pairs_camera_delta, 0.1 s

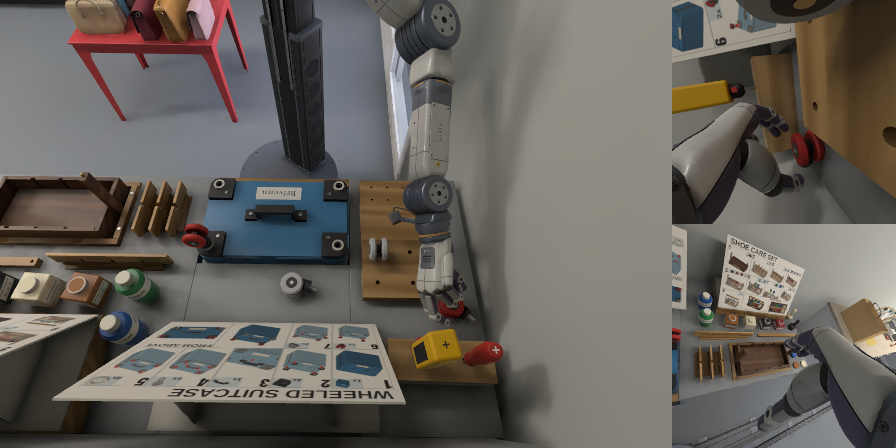R -433 -376 498, -1 49 87, -63 67 -38, 96, tips 15 -12 123, 21 106 124, 4 106 125, -13 107 122, -28 104 102. L 236 156 686, 65 68 34, 54 -73 41, 64, tips 15 -8 124, 24 -87 125, 6 -87 125, -10 -40 66, -21 -40 60. Base. Camera 723, 1 -49 -87

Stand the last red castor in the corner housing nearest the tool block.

R: position x=+0 y=+0 z=+0 | L: position x=-1 y=+8 z=+14 rotation rx=-0.3 ry=+0.4 rz=-0.2 grip=-9 thumb thumb_x=+0 thumb_y=-4 thumb_z=+0 index index_x=+0 index_y=+3 index_z=+0 middle middle_x=+0 middle_y=+3 middle_z=-1 ring ring_x=+0 ring_y=+0 ring_z=-1 little little_x=+0 little_y=+1 little_z=+0 | base forward=+0 left=+0 turn_left=+0.0
